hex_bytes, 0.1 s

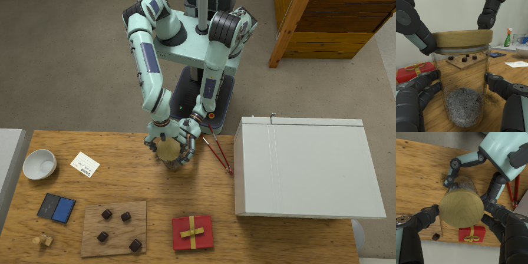R -137 886 282, 1 97 -24, 100 0 5, 90, tips 0 -59 177, 15 53 178, -15 54 178. L -133 980 284, -55 17 -82, -83 0 56, 92, tips 0 59 177, 15 -55 178, -15 -55 178. Camera 1975, -2 93 37, 100 2 0

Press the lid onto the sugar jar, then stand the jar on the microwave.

80180180A8008008008198008008008008008008008008008008008008008008007E4800800800800800800800800800
